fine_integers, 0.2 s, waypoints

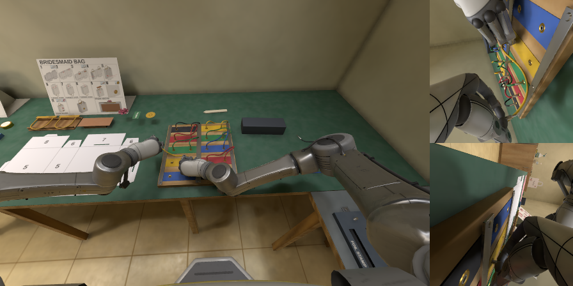R 557 91 37, 87 13 -48, -15 99 0, 0, tips 18 43 123, 19 58 124, 7 48 68, -11 47 60. L 601 247 102, 83 28 -49, -32 95 0, 0, tips 19 -45 122, 20 -61 123, 7 -48 68, -11 -47 60. Base. Head -2 49. Camera 131 -2 629, 66 -3 -75, -4 -100 0
55685,9074,3701,-1557,20623,923,0,1842,4349,12302,1928,5784,12408,717,4813,6760,-1074,4669,6020,60139,24749,10235,-3427,20557,1993,0,1871,-4473,12205,1969,-6056,12306,723,-4827,6802,-1082,-4713,5996,0,0,0,-404,8484

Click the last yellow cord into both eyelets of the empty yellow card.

55707,8958,3355,-1572,20701,893,0,1843,4254,12300,1927,5836,12459,716,4821,6762,-1072,4607,6047,60204,24775,10206,-3428,20563,1992,0,2371,-5372,11805,2109,-5288,11883,723,-4869,6860,-1081,-4662,6038,-9,6,2,-405,8480
